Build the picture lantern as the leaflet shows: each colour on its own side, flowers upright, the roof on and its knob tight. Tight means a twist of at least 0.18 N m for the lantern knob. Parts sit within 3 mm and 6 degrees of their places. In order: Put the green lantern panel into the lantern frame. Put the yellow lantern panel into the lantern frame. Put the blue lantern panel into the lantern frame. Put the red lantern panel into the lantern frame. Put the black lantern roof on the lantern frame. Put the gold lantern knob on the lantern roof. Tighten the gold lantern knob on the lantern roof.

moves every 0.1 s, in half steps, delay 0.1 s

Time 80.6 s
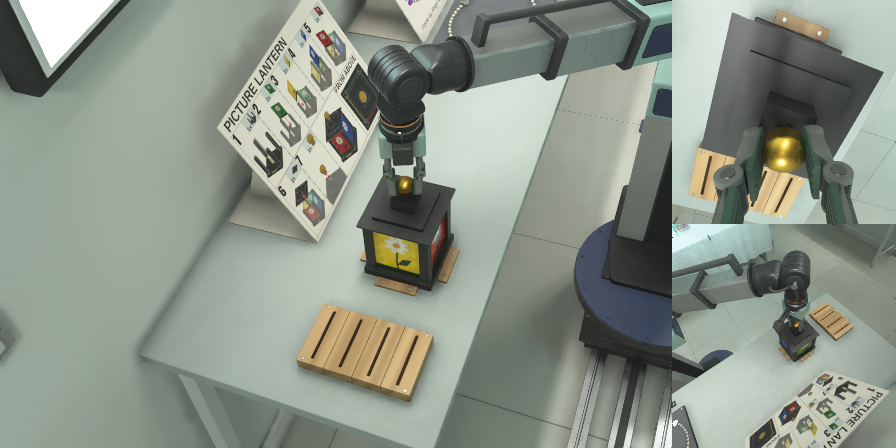C549 R499747482500600500599500487028e521696493

R500500500500626500500
R500500500500588500500
R500498500500544500500
hold
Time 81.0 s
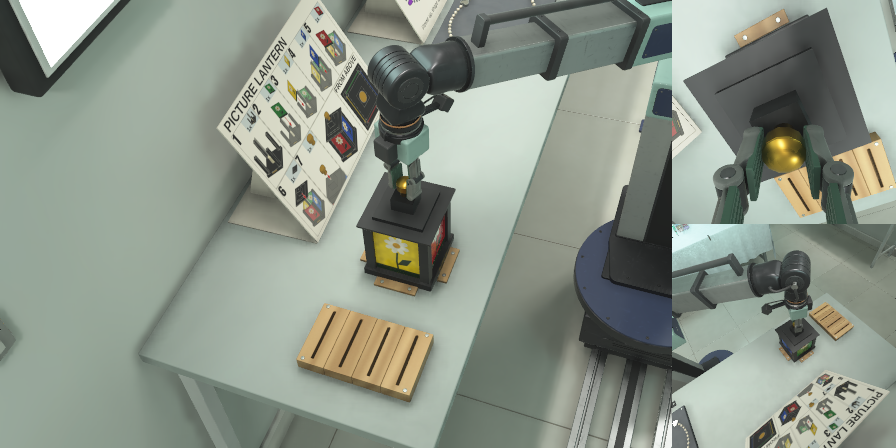C549 R499747482500600500565500424028e521696492

hold
hold
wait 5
R500496500500500500511
hold
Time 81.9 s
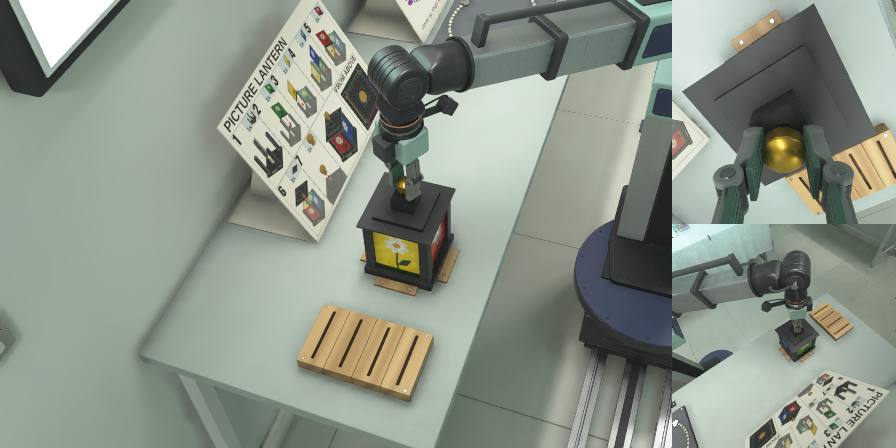C549 R499747482500600500560500420028e521696492

hold
hold
R500502500500476500500
R500502500500434500500
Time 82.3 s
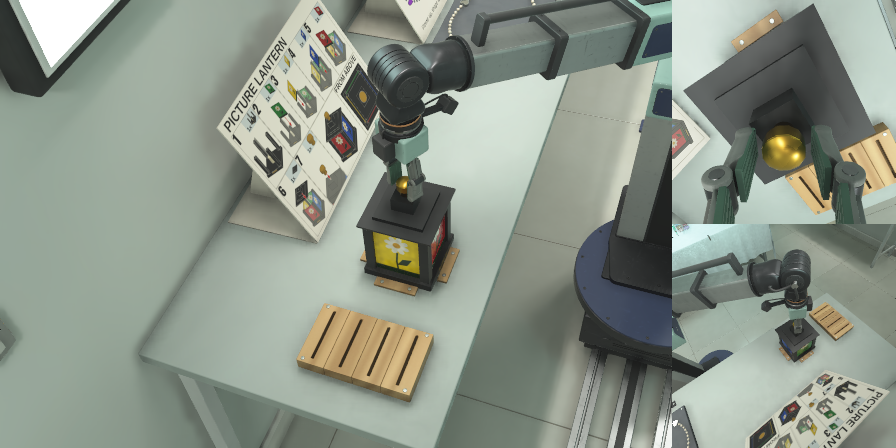C549 R499746482500600500561500421039e521695492

R500500500500396500500
R500500500500376500500
R502500500500370500500
R500500500500370500500
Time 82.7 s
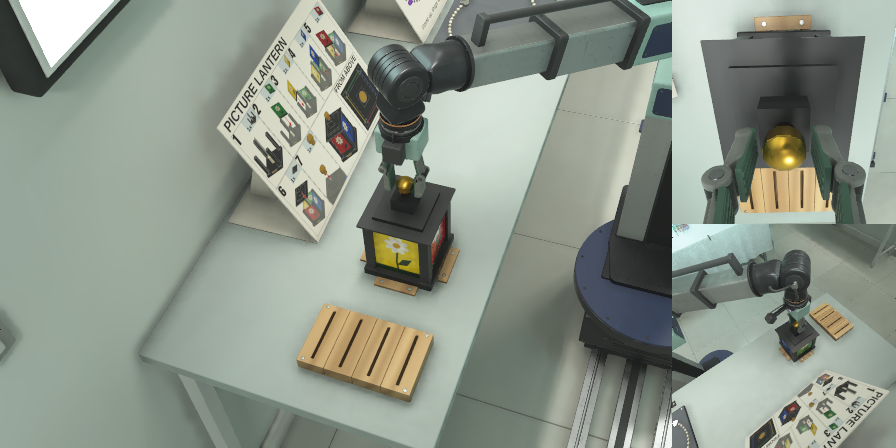C549 R499747482500600500596500471039e521695492

R500500500500370500500
R500500500500370500500
R500500500500370500500
R500500500500370500500
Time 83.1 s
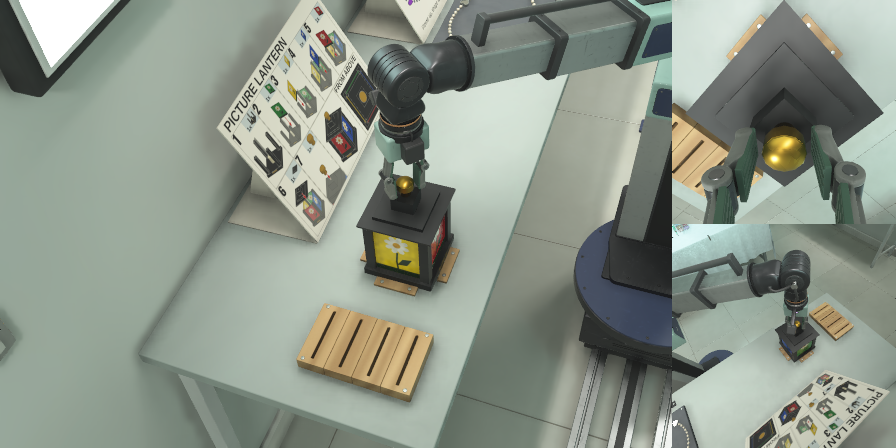C549 R499747482500600500587500549039e521695493

R500500500500370500500
R500500500502370500500
R500500500502370500500
R500500500500370500500
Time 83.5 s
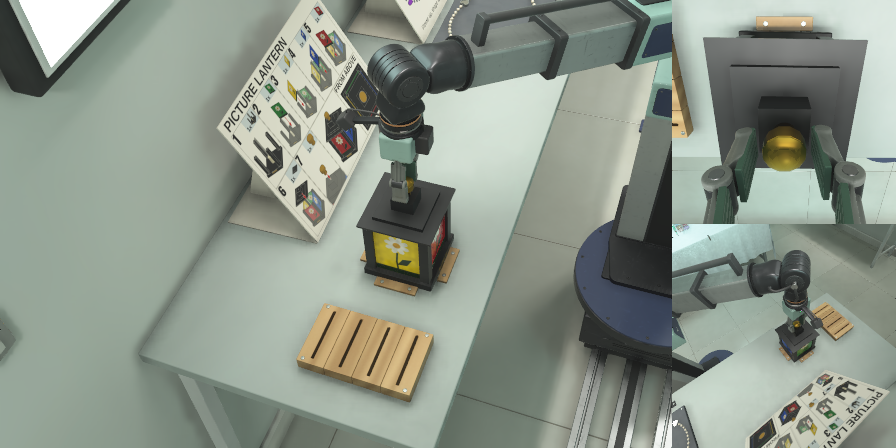C549 R499747482500600500526500597039e521695493

R500500500500370500500
R500500500500370500500
R500500500500370500500
R500500500500370500500
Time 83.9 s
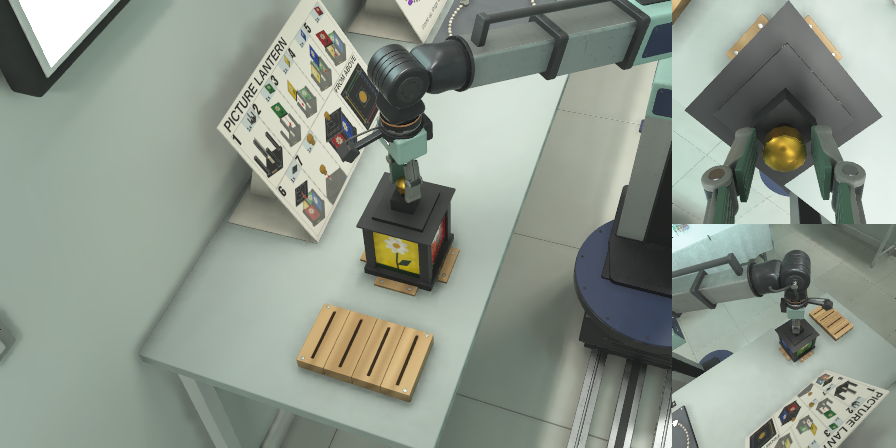C549 R499747482500600500448500585039e521695493

R500500500500370500500
R500500500500370500500
R500500500500370500500
R500500500500370500500
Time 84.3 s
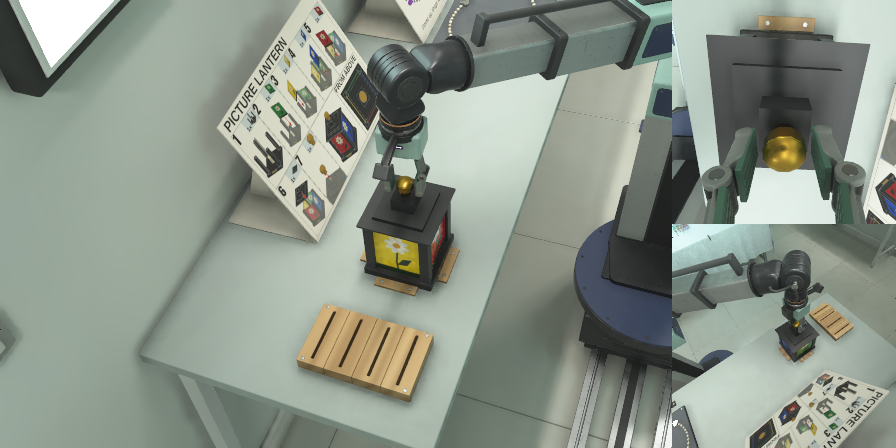C549 R499747482500600500402500522039e521695493

R500500500500370500500
R500500500500370500500
R500500500500370500500
R500500500500370500500
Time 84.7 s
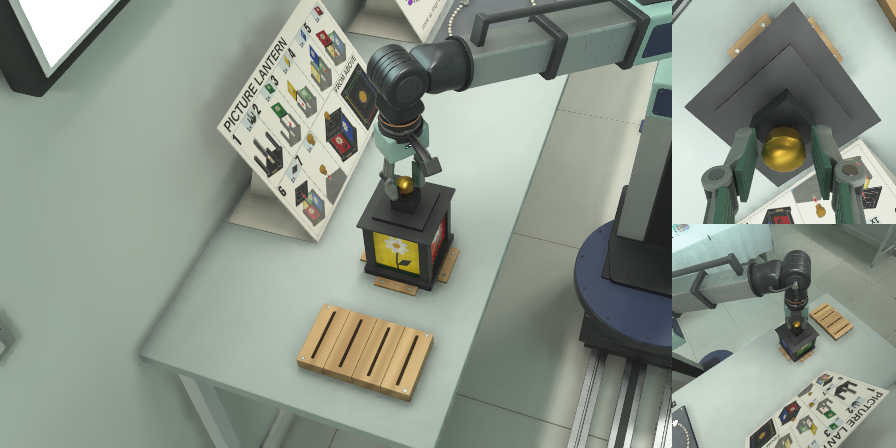C549 R499747482500600500417500445039e521695493

R500500500500394500500
R500500500500436500500
hold
hold
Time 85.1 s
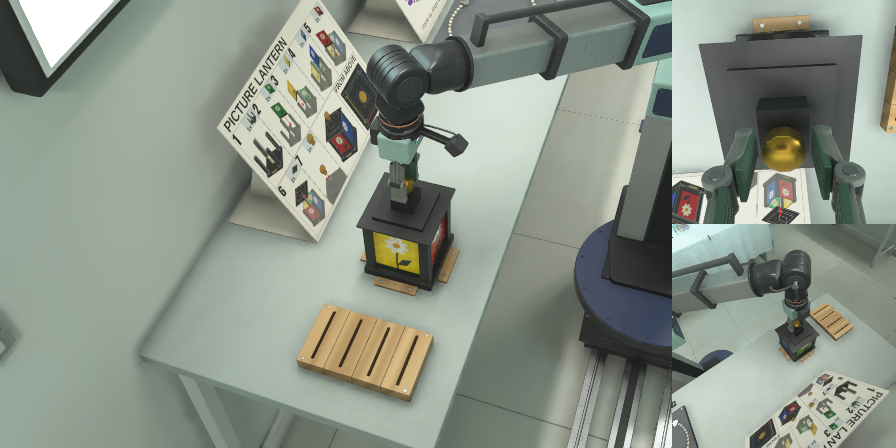C549 R499747482500600500460500408039e521695492

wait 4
R500502500
hold
hold
hold
R500500500500500500483
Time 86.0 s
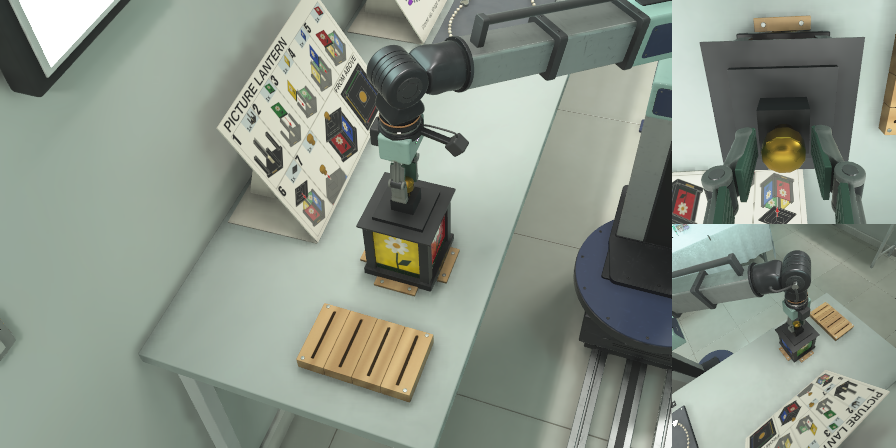C549 R499747482500600500461500408039e521695492

hold
hold
hold
R500500500500506500500
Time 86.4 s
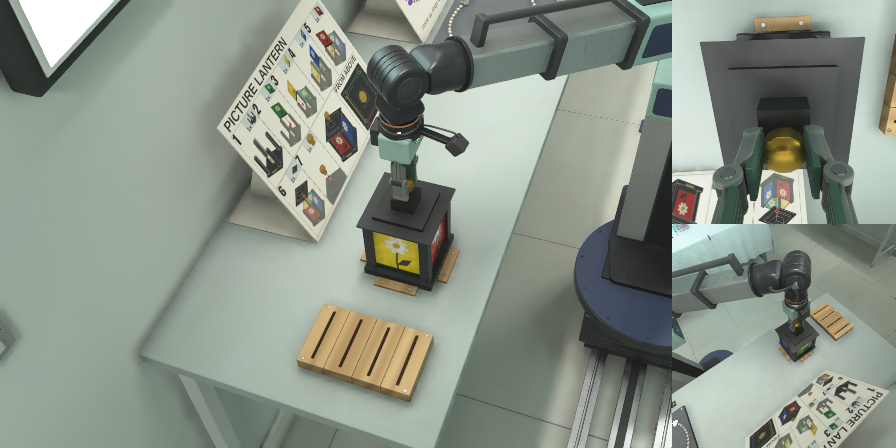C549 R499747482500600500461500408028e521695492

R500500500500542500500
R500500500500582500492
R500500500500610500500
R500500500500618500500
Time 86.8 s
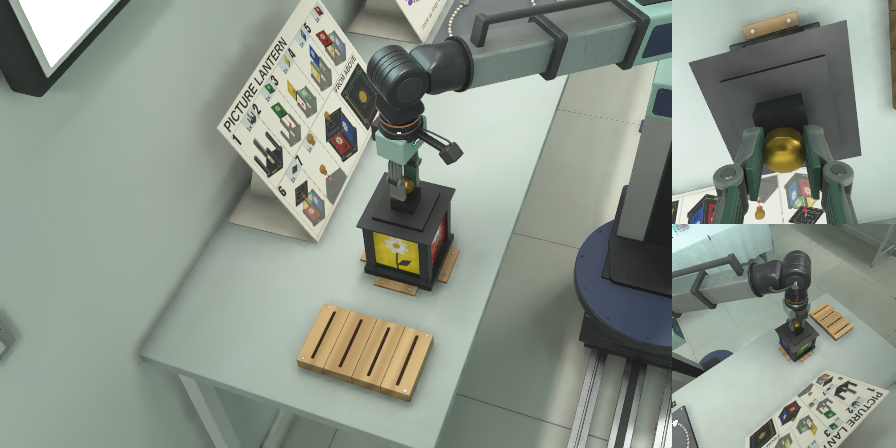C549 R499747482500600500435500424028e521695492

R500500500500620500500
R500500500500622500500
R500500500500622500500
R500500500500622500500
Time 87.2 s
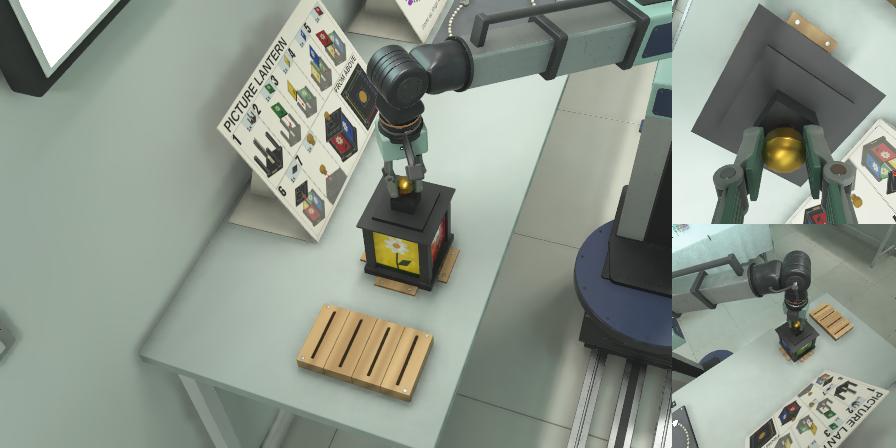C549 R499747482500600500401500489028e521695493

R500500500500622500500
R500500500500622500500
R500500500500622500500
R500500500500622500500
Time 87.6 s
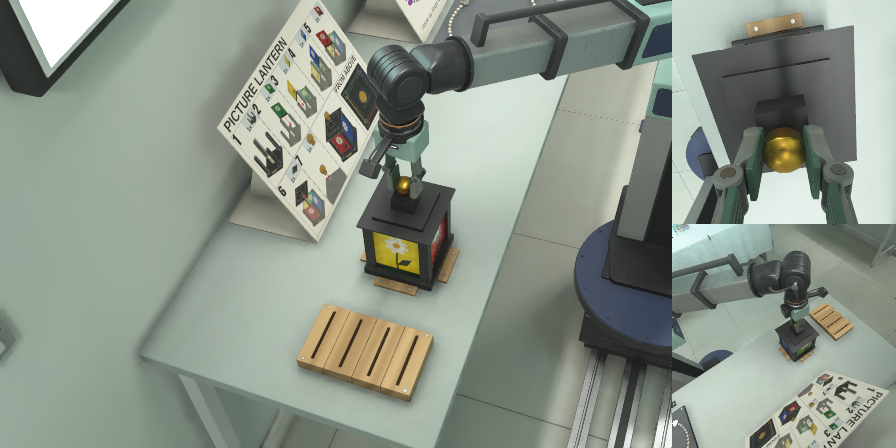C549 R499747482500600500420500560028e521696493

R500500500500622500500
R500500500500620500500
R500500500500620500500
R500500500500622500500
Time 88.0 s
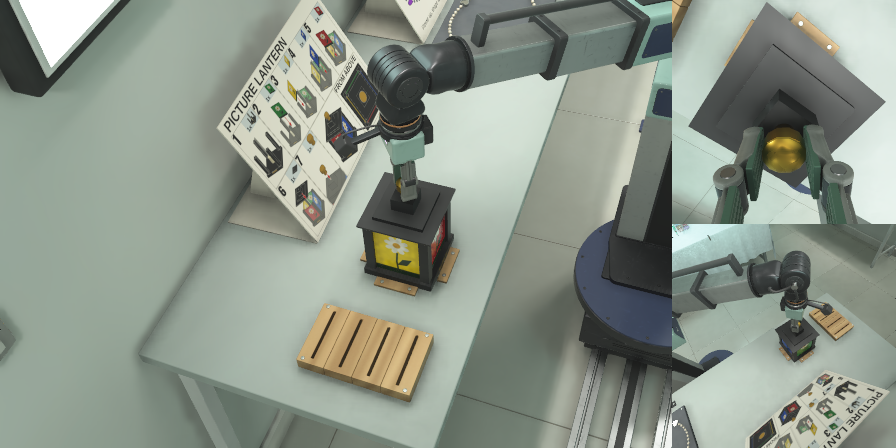C549 R499747482500600500482500598028e521696493

R500500500500622500500
R500500500500620500500
R500498500500606500500
R500498500500594500500
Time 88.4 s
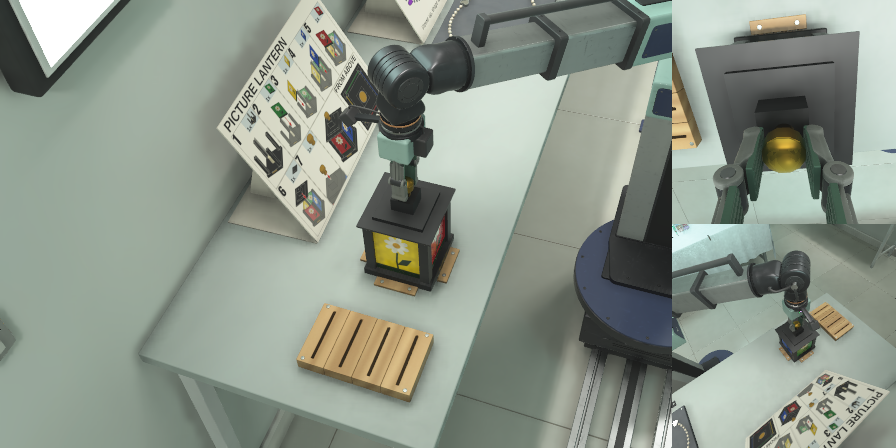C549 R499747482500600500553500585028e521696493

R500498500500584500500
R500498500500580500500
R500498500500578500500
R500498500500574500500
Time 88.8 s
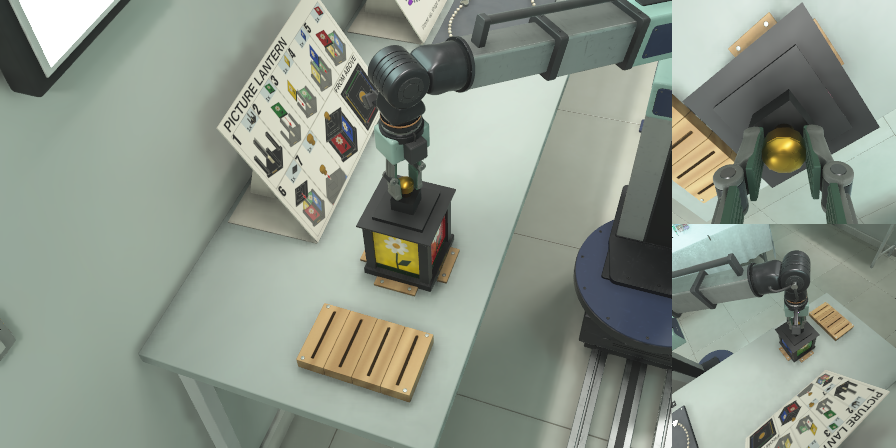C549 R499747482500600500588500547028e522696492

R500498500500554500500
hold
hold
hold
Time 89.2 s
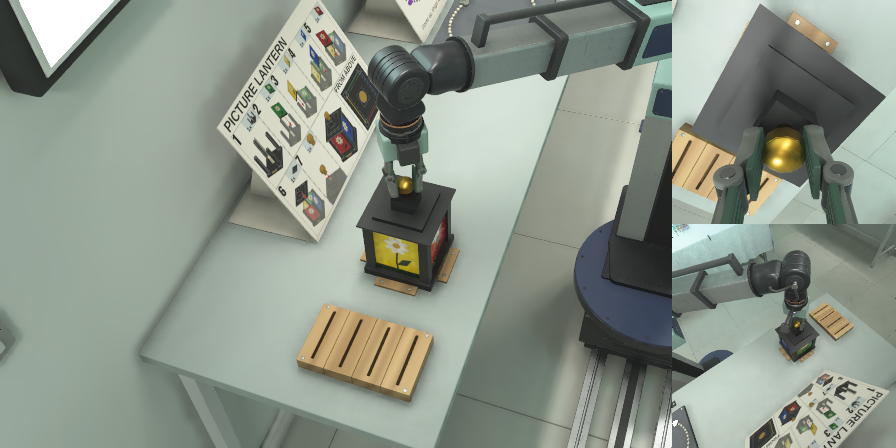C549 R499747482500600500598500520028e521696492

hold
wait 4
R500498500500502500517
hold
hold
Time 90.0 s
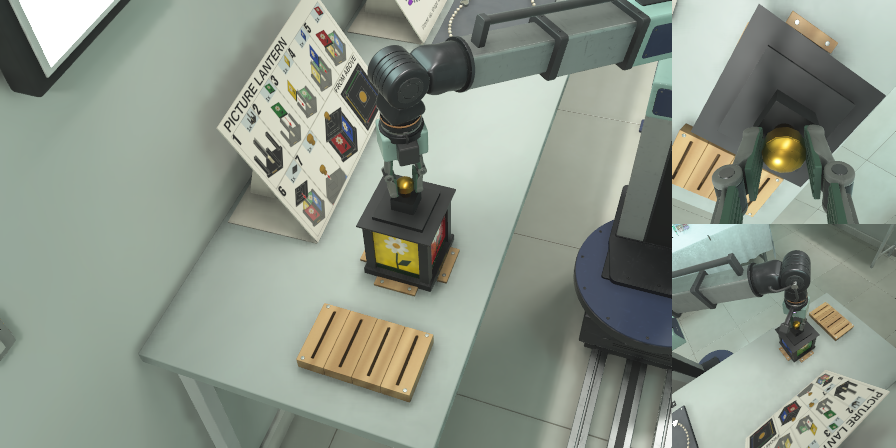C549 R499747482500600500598500520036e521695492

hold
R500486500500500500515
R500464500
R500432500
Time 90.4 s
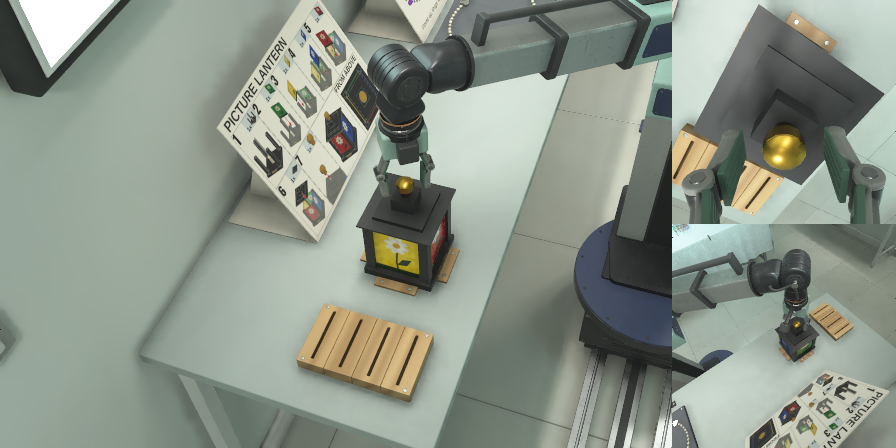C549 R499745482500600500598500519061e521695492

R500404500
R500388500
R500388500
R500406500
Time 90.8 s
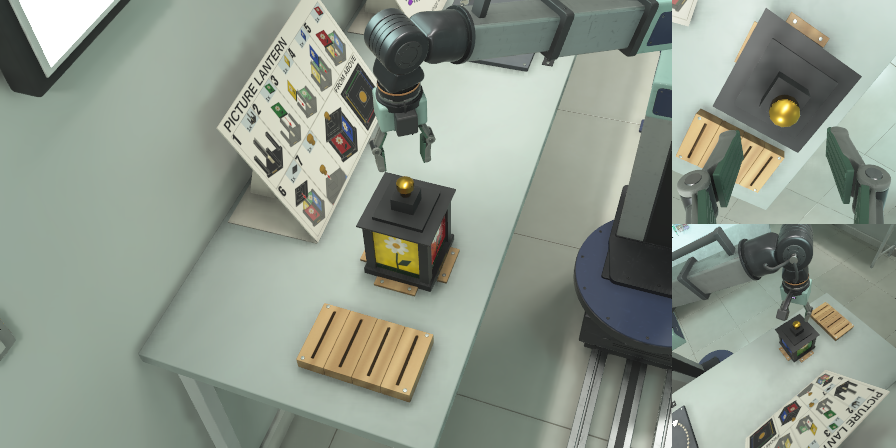C549 R499729482500600500598500519060e521682492

R500432500
R500460500
hold
hold
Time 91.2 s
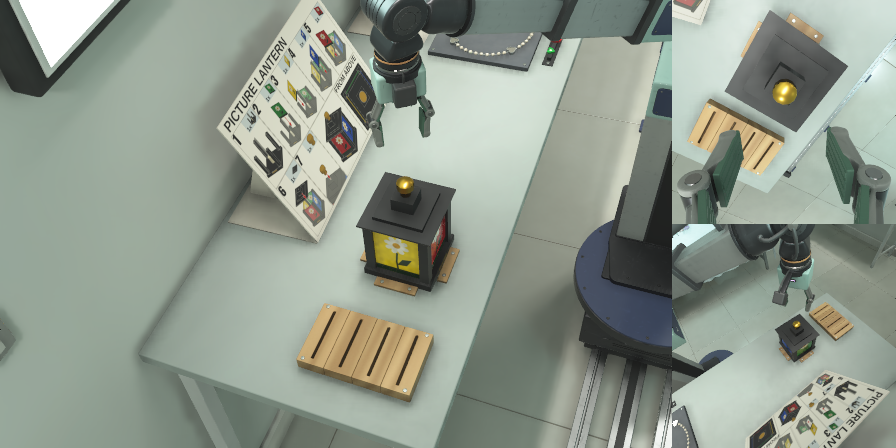C549 R499717482500600500598500519060e520670492

R500500500
hold
hold
hold
hold
R500502500
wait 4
